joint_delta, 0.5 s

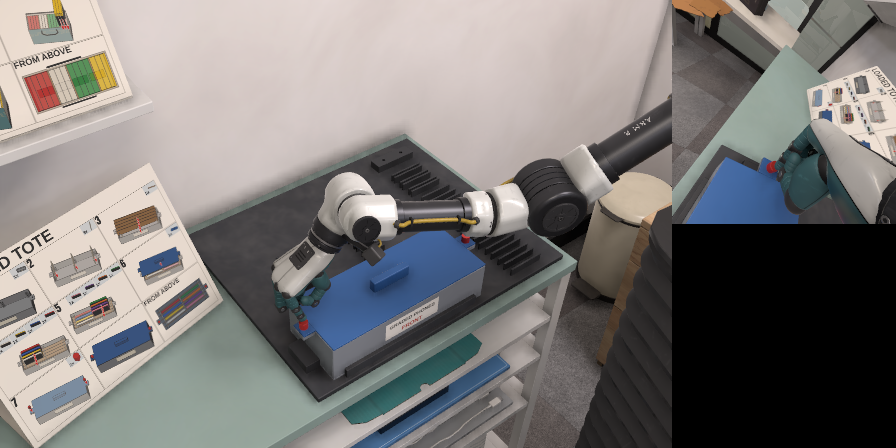R joints 46 5 52 15 -63 -20, 669 -249 125, 0 0 -100, 97 26 0, 0, tips 21 44 80, 17 47 124, 6 43 75, -10 40 66, -22 39 60. Torso joints 435. Base. Camera 835 608 1106, -19 -72 -67, -96 26 -1

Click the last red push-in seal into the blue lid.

R491501473508535489500t500500500i500501501m500500500r500500500l500500500 B500500500
